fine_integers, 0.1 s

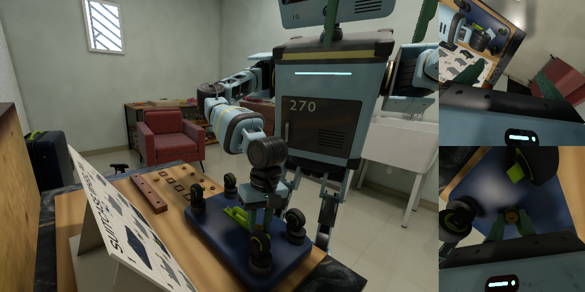R 496 -30 76, 0 0 -100, 76 -65 0, 31. L 485 117 513, 0 0 -100, 0 100 0, 110. Base. Camera 927 124 439, -79 -53 -31, -56 83 3
49649,-2951,7567,28527,13109,-16,3147,48469,11676,51255,-38,31404,-27,11000,0,0,0

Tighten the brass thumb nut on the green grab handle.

49629,-2929,7566,24585,19523,-8,4047,48447,11688,51266,-39,31405,-28,11000,2,-1,0
